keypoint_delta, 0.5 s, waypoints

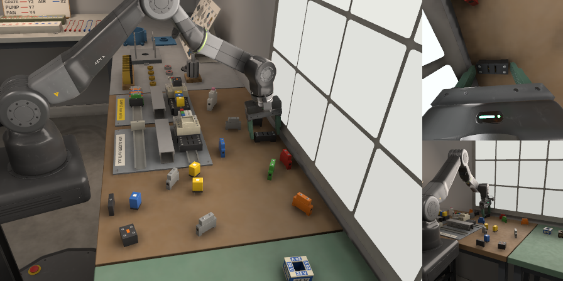R 198 613 1020, 17 99 2, -98 17 -14, 79. Base. Camera 1494, 2 54 84, 100 -3 0

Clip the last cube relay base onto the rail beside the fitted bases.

R503507500482511497480495498 B500500500
